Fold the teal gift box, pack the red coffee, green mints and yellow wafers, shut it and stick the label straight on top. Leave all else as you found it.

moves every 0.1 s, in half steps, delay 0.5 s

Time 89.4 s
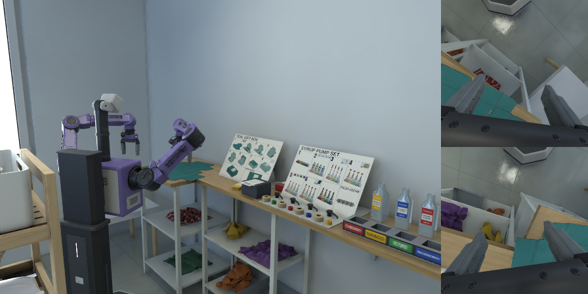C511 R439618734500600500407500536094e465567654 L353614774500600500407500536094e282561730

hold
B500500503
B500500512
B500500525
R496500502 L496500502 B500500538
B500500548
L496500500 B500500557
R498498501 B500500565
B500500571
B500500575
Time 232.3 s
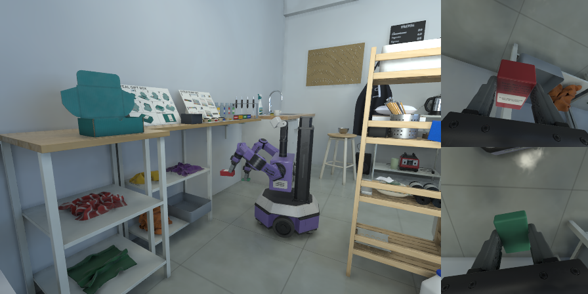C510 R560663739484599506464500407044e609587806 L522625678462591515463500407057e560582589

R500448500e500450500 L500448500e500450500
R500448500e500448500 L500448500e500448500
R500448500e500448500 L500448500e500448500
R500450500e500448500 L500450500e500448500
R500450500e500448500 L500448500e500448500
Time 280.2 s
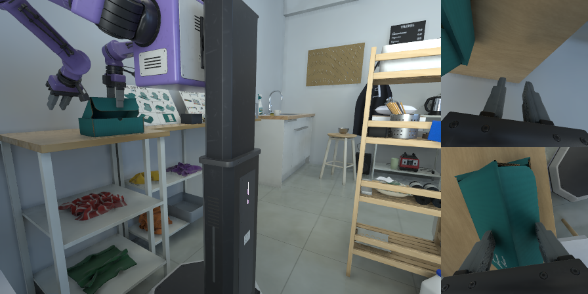C510 R385498494486598511576518437062e452419542 L344499460439572532450496414030e375417370

R507528493516500518500
R507528493514500517503
R509520493498500496500
R511506493479500474505e509524525
R511498493466500459500
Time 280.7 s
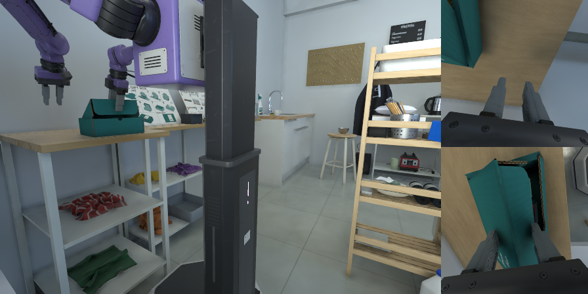C510 R385501494470592525571539441055e450416539 L339496464468591527437500423030e376412375

R511498493464500459504
R515508488468498463500
R516516484475498468514
R517522486479500474500
R511524491482500480500
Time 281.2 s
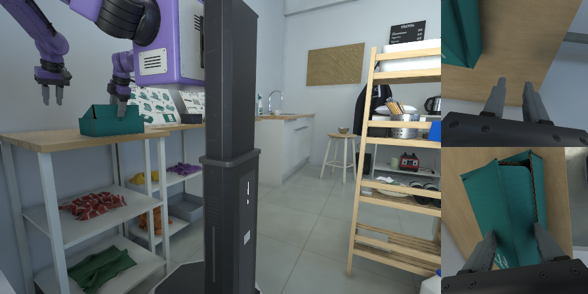C510 R387505493471593524571538441062e450418539 L339496464468591527437500423030e376413375

R506528495489500487500e495536509
R504530498493500493500e492528503
R502522498e494520501
R502512500e498508500
hold
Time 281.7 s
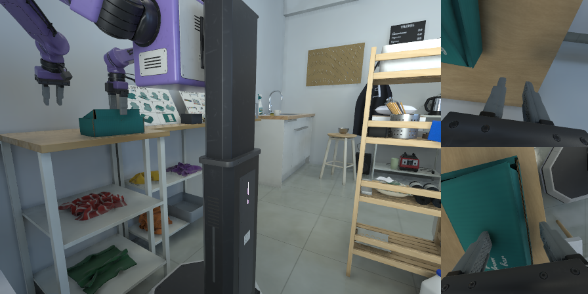C510 R390506490494600505577508437080e450423542 L339496464467591527437500423030e376413375

hold
hold
R509462507491510495460
R520426516481522490460
R535416531464544482465e564478556
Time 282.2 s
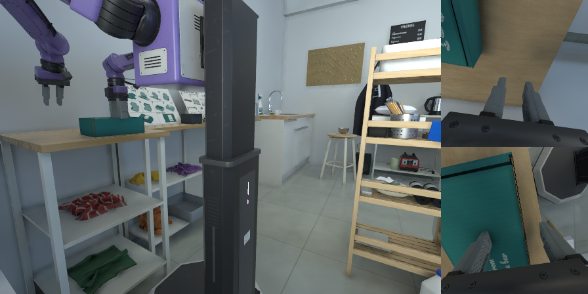C510 R390511490499600500577501437080e449428543 L339496464468591527437500423030e376412375

R553434543451562473500e584502574
R560452554438576466500e605524586
R560460560434582463500e617538583
R559462564432586461500e626544574
R557460569432586461500e633548561
